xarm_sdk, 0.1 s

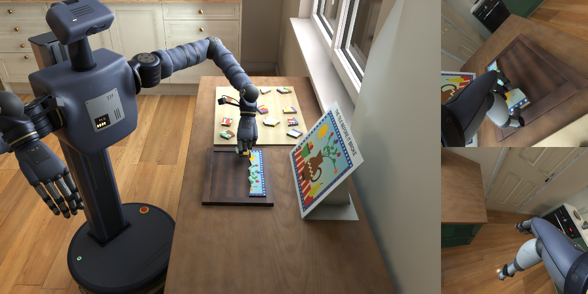R 420 -320 313, 0 0 -100, 100 0 0, 96, tips 15 -12 123, 21 106 124, 4 106 125, -13 107 122, -28 104 102. L 433 346 38, 0 0 -100, -55 83 0, 27, tips 16 -18 107, 16 -76 108, 6 -45 62, -10 -43 56, -22 -41 51. Base. Camera 1071 -532 891, -51 60 -61, 77 64 -1
right.set_servo_cartesian([419.8, -320.5, 313.0, -180.0, 0.0, 90.0])
right.set_gripper_position(850)
right.move_thumb(15.0, -12.0, 123.1)
right.move_index(21.1, 105.6, 124.2)
right.move_middle(4.0, 106.3, 125.3)
right.move_ring(-12.5, 106.7, 121.6)
right.move_little(-28.1, 104.4, 102.2)
left.set_servo_cartesian([432.6, 346.3, 38.4, 179.9, 0.3, -146.3])
left.set_gripper_position(242)
left.move_thumb(16.1, -18.2, 107.0)
left.move_index(16.1, -76.3, 108.0)
left.move_middle(6.4, -45.0, 62.5)
left.move_ring(-10.0, -43.3, 55.8)
left.move_little(-21.7, -41.4, 51.3)
base.move(0.0, 0.0, 0.0)

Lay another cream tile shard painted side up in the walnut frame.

right.set_servo_cartesian([419.9, -320.3, 313.0, -180.0, 0.0, 90.0])
left.set_servo_cartesian([431.9, 345.8, 35.1, 179.9, -0.1, -146.1])
left.set_gripper_position(107)
left.move_thumb(15.5, -24.2, 105.0)
left.move_index(17.2, -68.2, 105.7)
left.move_middle(6.4, -44.5, 62.7)
left.move_ring(-10.3, -42.8, 55.9)
left.move_little(-21.1, -40.6, 51.4)
